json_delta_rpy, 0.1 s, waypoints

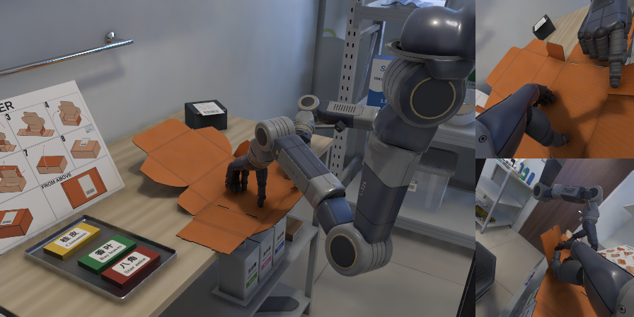R 400 -113 760, -7 40 -91, -16 90 41, 0, tips 33 78 94, 28 112 120, 5 40 64, -10 38 59, -22 37 55. L 455 45 778, -1 1 -100, -86 51 1, 74, tips 15 -3 124, 21 -91 125, 4 -92 125, -12 -92 122, -28 -93 108. Base. Camera -22 970 1372, 44 -79 -43, -87 -50 2

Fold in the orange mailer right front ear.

{"right": {"position": {"x": 5.7, "y": -6.5, "z": 63.0}, "rotation": {"roll": 0.2, "pitch": -0.1, "yaw": -7.5}, "thumb": {"thumb_x": 0.3, "thumb_y": 0.8, "thumb_z": 0.7}, "index": {"index_x": 2.1, "index_y": -3.0, "index_z": 1.1}, "middle": {"middle_x": 0.0, "middle_y": 0.0, "middle_z": -0.1}, "ring": {"ring_x": 0.0, "ring_y": 0.1, "ring_z": -0.2}, "little": {"little_x": 0.2, "little_y": 0.0, "little_z": 0.0}}, "left": {"position": {"x": 0.4, "y": 1.0, "z": -7.7}, "rotation": {"roll": 0.6, "pitch": 1.5, "yaw": 0.2}, "grip": 0.82, "thumb": {"thumb_x": 0.7, "thumb_y": -0.4, "thumb_z": 0.0}, "index": {"index_x": -0.1, "index_y": -0.7, "index_z": 0.1}, "middle": {"middle_x": -1.8, "middle_y": -9.2, "middle_z": 0.8}, "ring": {"ring_x": -0.1, "ring_y": -0.4, "ring_z": 0.0}, "little": {"little_x": -0.3, "little_y": -0.7, "little_z": -0.2}}, "base": {"forward": 0.1, "left": -0.1, "turn_left": -0.1}}
